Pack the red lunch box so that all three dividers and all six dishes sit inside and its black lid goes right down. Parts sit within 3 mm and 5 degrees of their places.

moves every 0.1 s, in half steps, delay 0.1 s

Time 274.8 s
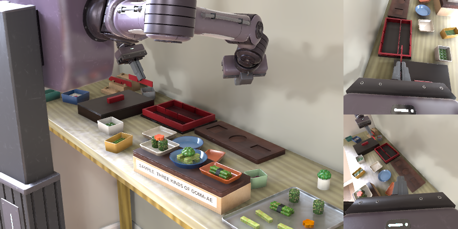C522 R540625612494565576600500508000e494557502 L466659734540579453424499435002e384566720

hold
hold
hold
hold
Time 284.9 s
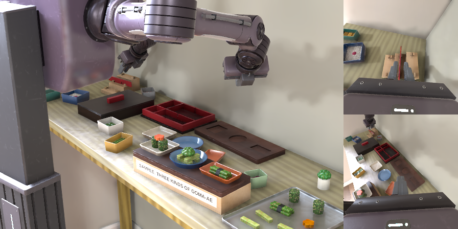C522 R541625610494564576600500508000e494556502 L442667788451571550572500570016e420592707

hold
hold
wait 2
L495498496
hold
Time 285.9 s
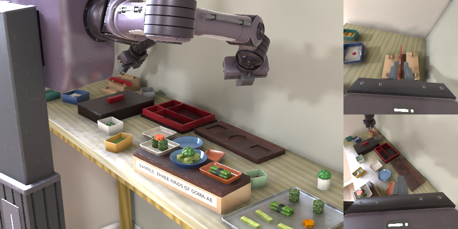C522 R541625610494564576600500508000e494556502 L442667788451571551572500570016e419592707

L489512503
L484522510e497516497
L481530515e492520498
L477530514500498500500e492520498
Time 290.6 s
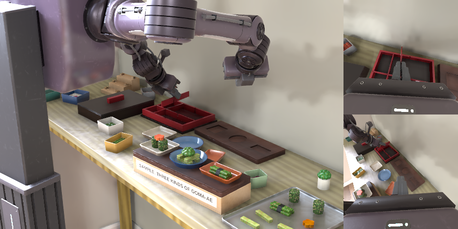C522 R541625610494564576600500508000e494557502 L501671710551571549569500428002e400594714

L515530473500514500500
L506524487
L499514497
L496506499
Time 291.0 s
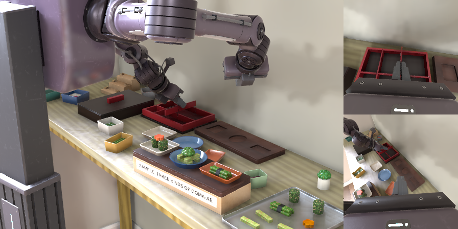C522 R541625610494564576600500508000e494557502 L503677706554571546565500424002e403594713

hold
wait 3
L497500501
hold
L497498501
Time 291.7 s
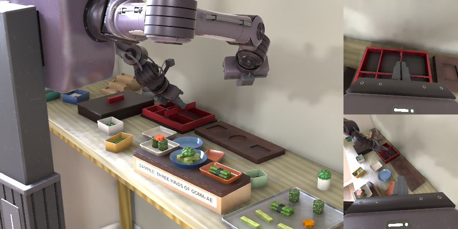C522 R541625610494564576600500508000e494557502 L503677706554571546565500424002e403595713

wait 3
L498500499
L498500499501502498500
L498502499
L497504501
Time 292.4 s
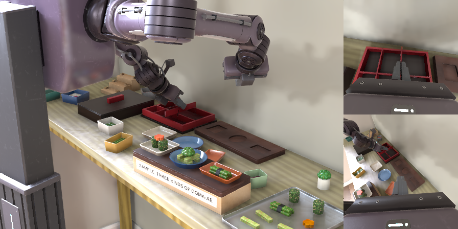C522 R541625610494564576600500508000e494557502 L503677707555570546564500423002e403594713

L498506499
L498506499
L496506499
hold
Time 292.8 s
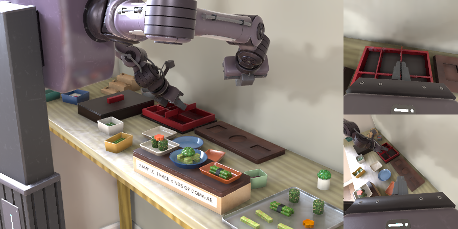C522 R541625610494564576600500508000e494557502 L503678707555570546564500423002e403594713

L499502502
hold
hold
L496502499500500500500
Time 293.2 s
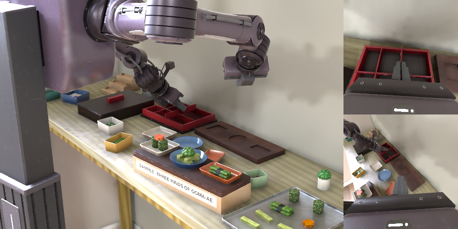C522 R541625610494564576600500508000e494557502 L503679707555570546564500423002e403595713

L496508499
L498516499
L497518501
L496514501
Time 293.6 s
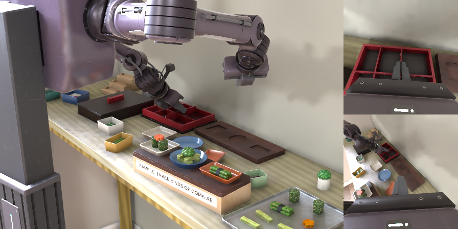C522 R541625610494564576600500508000e494557502 L503682707554570546564500423002e404595713

L498508499
L498502499
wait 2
L497502501500500500514
hold
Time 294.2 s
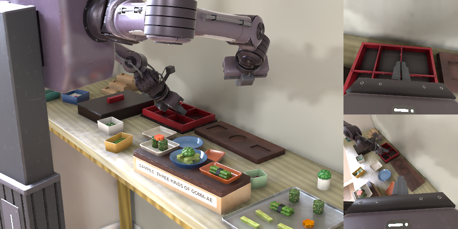C522 R541625610494564576600500508000e495557502 L503683707554571545564500423002e404596712

hold
hold
L498496499
hold
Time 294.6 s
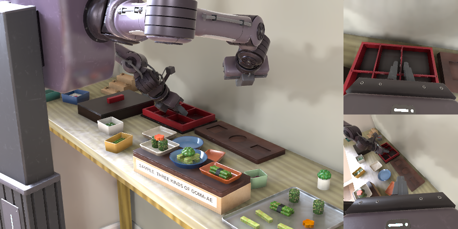C522 R541625610494564576600500508000e495557502 L503684707554571545564500423016e404596712

L495494496
L493488496
L488478492
L479466485500502500500
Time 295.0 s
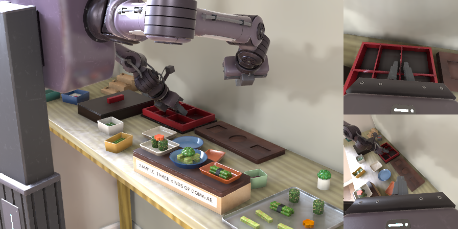C522 R541625610494564576600500508000e494557502 L503682706554571545564500423016e403595713

L472460477500510500500
L463458472501518498500
L458462466499524497503
L453466462498532499500
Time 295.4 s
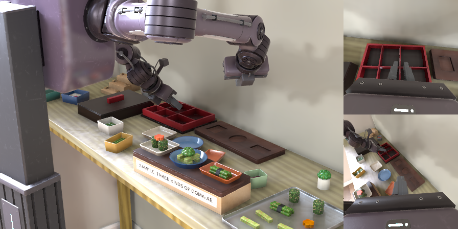C522 R541625610494564576600500508000e494557502 L496673701559570540556500417016e394589717

L452472460498536499500
L452476458498538499500e446458511
L452482458498538499500e448466505
L452488460498538499500e443476501
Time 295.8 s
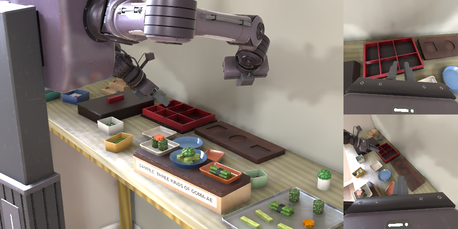C522 R541625610494564576600500508000e494557502 L486667692568571521532498405019e382580719

L450494459498538499500e428500495
L448498459498538499500e430508489
L448500459498536499500e433508488
L448500459497538501500e442502486
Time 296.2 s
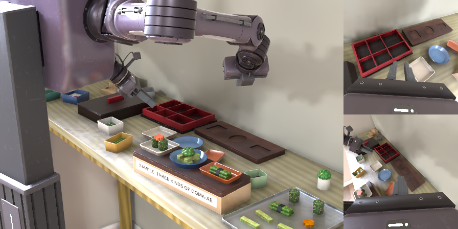C522 R541625610494564576600500508000e495557502 L475666683571570501504497400019e366580718

L448500459497538501500e448498486
L448498457498538499500e450498485
L448500459497538501500e457500484
L446500458497536501500e468492488
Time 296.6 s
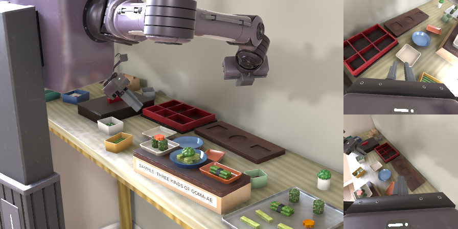C522 R541625610494564576600500508000e495557502 L464666673568571479475496403019e355580714

L448504459497536501500
L452504460497536501500
L461510463499530502500e489508495
L477518468500522500500
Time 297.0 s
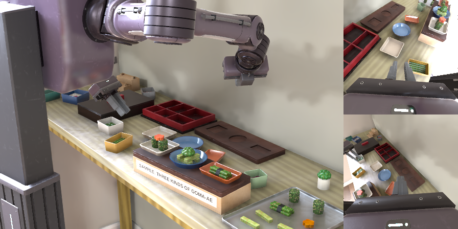C522 R541625610494564576600500508000e495557502 L453667664559571461450494414019e351579712

L489524476500514500500
L500520485500506500500
L502514492
hold
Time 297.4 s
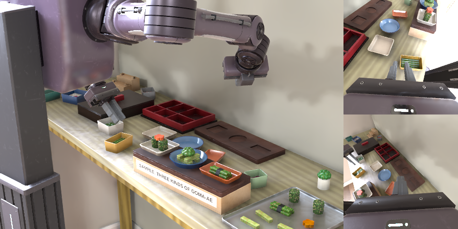C522 R541625610494564576600500508000e495557502 L452671660555571456443494418019e354582713

L498500499
hold
hold
L503504499
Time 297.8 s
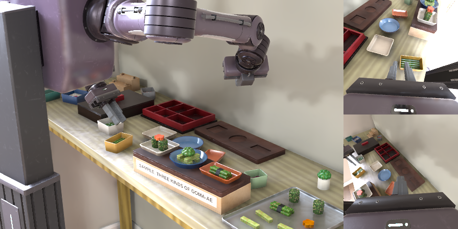C522 R541625610494564576600500508000e495557502 L452672660555571456443494418019e354582713

L506512494
L512524489
L517532484
L517530484
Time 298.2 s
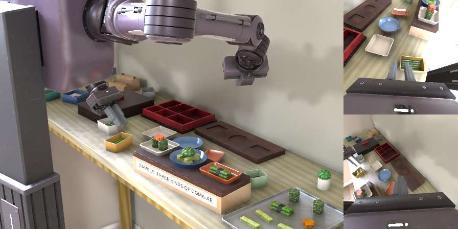C522 R541625610494564576600500508000e495557502 L454675659555571456443494418019e358584714

L515524486
L507518490
L504510495
L501504498
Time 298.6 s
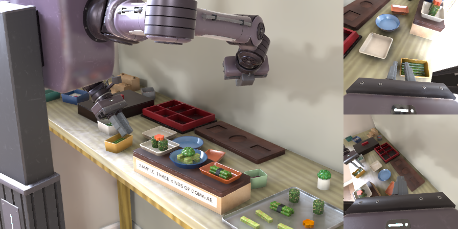C522 R541625610494564576600500508000e495557502 L458681655555571456443494418019e364589715

hold
hold
L498498499498502499481
hold
L498500499500500500500
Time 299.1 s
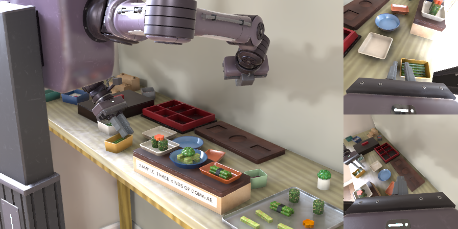C522 R541625610494564576600500508000e495557502 L458681655555570455442494419019e365589716

hold
L496498499
hold
hold
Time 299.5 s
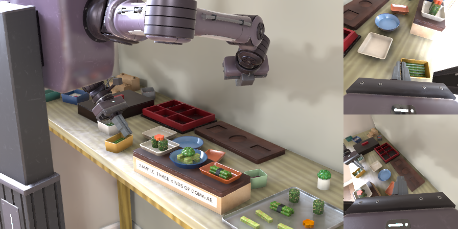C522 R541625610494564576600500508000e495557502 L458681655555571455442494419002e365589715

hold
L498492499
L499484502500498500500
L505472506500494500500
L511462512500488500500
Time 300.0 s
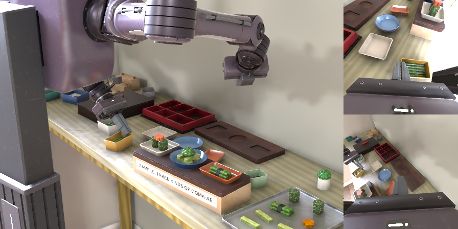C522 R541625610494564576600500508000e495557502 L458680656555571456443494418002e364588715

L518454522500480500500
L526452531498472499500
L533452535498468499500
L536454540500466500500
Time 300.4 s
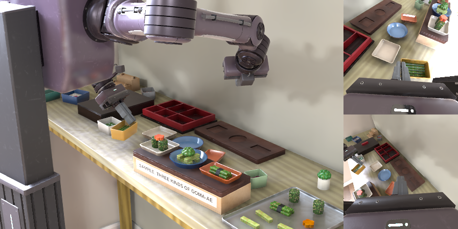C522 R541625610494564576600500508000e495557502 L463670661562571466458493409002e360585715

L535462542500464500500e510490503
L536472540501462498500e517492507
L536482540501462498500e521502507
L532492539500464500500
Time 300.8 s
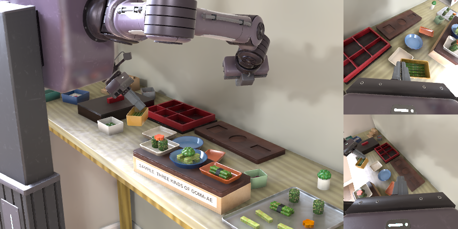C522 R541625610494564576600500508000e495557502 L471663669569571483482494402002e362583716

L531496541498464499500
L533496542498464499500
L533498542500464500500
L531500541500464500500
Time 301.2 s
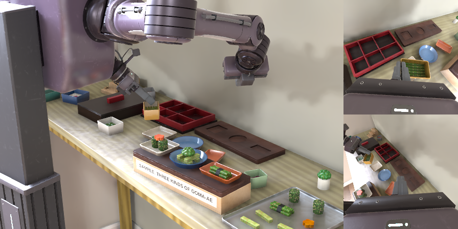C522 R541625610494564576600500508000e495557502 L479662679571571502509493401002e368585717

L530502539501464498500
L529506541501464498500
L529510541500464500500
L529512541500464500500
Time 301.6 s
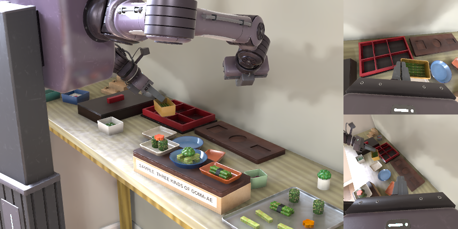C522 R541625610494564576600500508000e495557502 L487663689567571524540494408002e381591717

L527516535500466500500
L522520532500470500500e545526489
L516524524500478500500
L508524515501486498500
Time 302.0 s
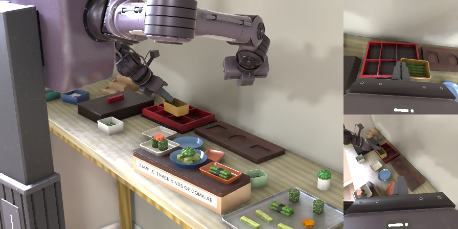C522 R541625610494564576600500508000e495556502 L494668697558571540561494421002e390597715

L502520507
L497512501
L496506501
hold
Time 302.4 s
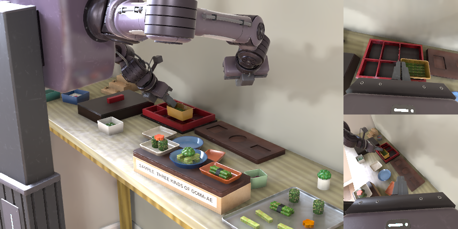C522 R541625610494564576600500508000e494556502 L495672698557571542564494423002e392598714

L498498499
hold
hold
L496502499498498499500
L499506497
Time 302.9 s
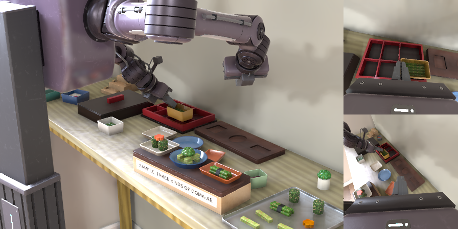C522 R541625610494564576600500508000e495556502 L495673698557571542564494423002e392598714

L499516497
L498524499499500502500
L496524499
L496518499
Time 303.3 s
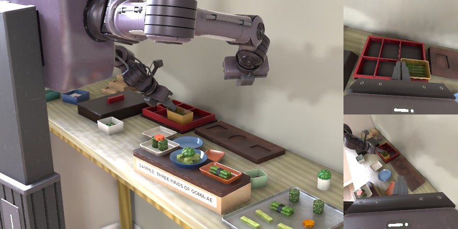C522 R541625610494564576600500508000e495556502 L495677698556571542565495424002e393599714

L496512499
L498506499
L498500499
hold
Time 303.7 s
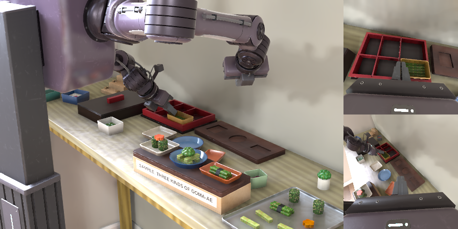C522 R541625610494564576600500508000e495556502 L495680698556571542565494424002e394599713

hold
L496500499500500500515
hold
hold
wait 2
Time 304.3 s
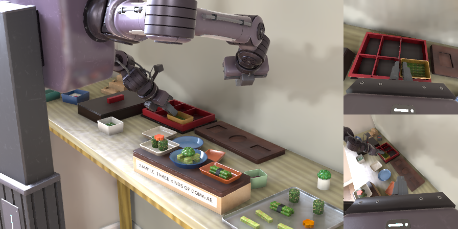C522 R541625610494564576600500508000e495556502 L495680698556571542565494424017e394599713

hold
L496494499
L492488498
L486480498
L479468500500502500500
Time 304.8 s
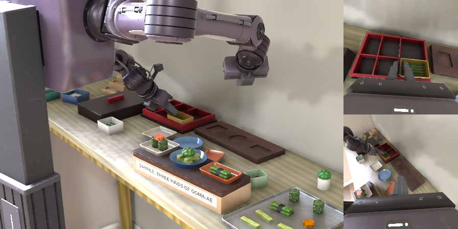C522 R541625610494564576600500508000e495556502 L494678698556572542565494424017e392599714

L473464513500506500500
L466468536500508500500
L462476562500512500500
L459486584500516500500
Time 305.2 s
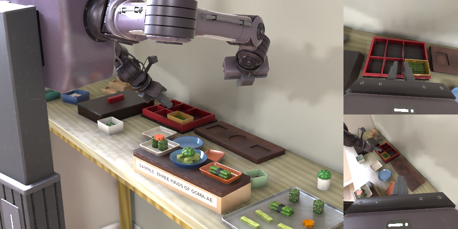C522 R541625610494564576600500508000e495556502 L488671703558572539561494421017e381592717

L458492596501518498500
L457494598501520498500
L457492598500520500500
L457492598500518500500
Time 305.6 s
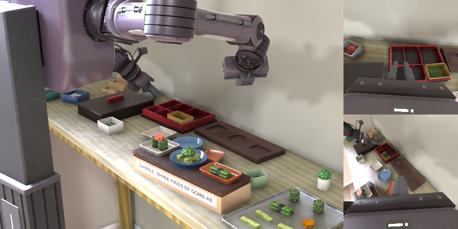C522 R541625610494564576600500508000e495557502 L479669724563571531549494413017e366584717

L458492596500518500500
L457492598500518500500e474478496
L457494598498518499503e484484497
L458492596499518497500e497488501
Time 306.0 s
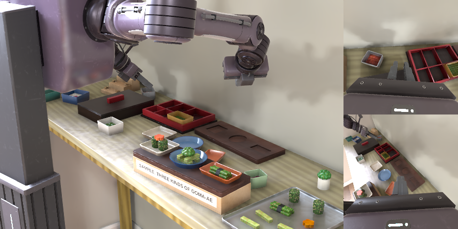C522 R541625610494564576600500508000e495557502 L470668746567571522536494407017e359580715

L458494594500518500500e506492502
L464498589500518500500e523498507
L475506574500516500500e533506508
L489512557500510500500
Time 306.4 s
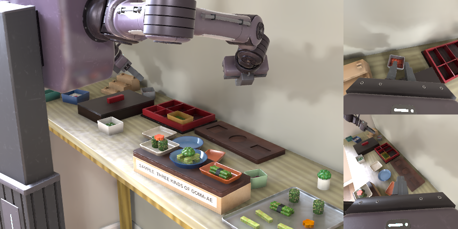C522 R541625610494564576600499508000e495557502 L462668766569571512523494403020e363580717

L498518535500506500500
L504518514
L504512501
L503502499
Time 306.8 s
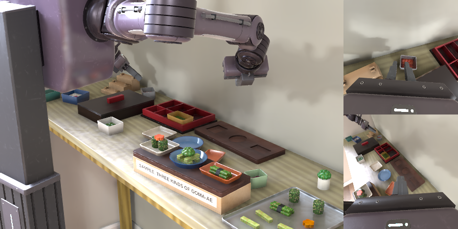C522 R541625610494564576600500508000e494557502 L462672773570571509519494402020e368582718

hold
hold
hold
L504506499
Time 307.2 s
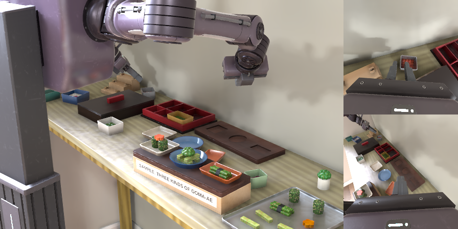C522 R541625610494564576600499508000e494557502 L462672773570571509519494402020e368582718

L511514499
L516524501
L521530500
L521530500
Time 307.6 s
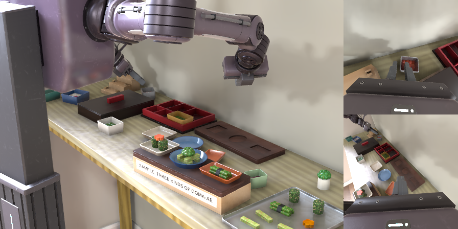C522 R541625610494564576600499508000e494557502 L466677774570571509519494402020e374586718

L518524502
L513516500
L509508499
hold
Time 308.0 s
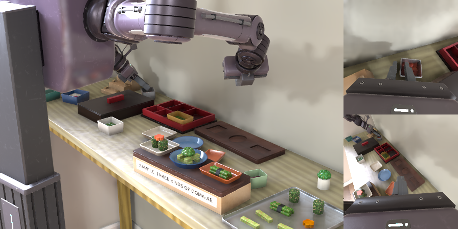C522 R541625610494564576600500508000e494557502 L469681774570571509519494402020e378589718

hold
L496498499501500498480
hold
L498500499
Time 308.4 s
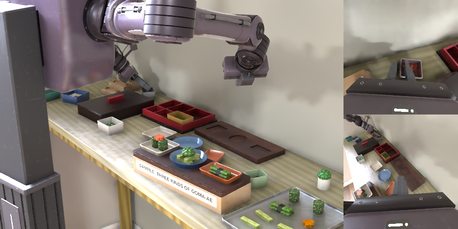C522 R541625610494564576600500508000e494557502 L469681774570570509519494402020e378590717

hold
hold
hold
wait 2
L498492499
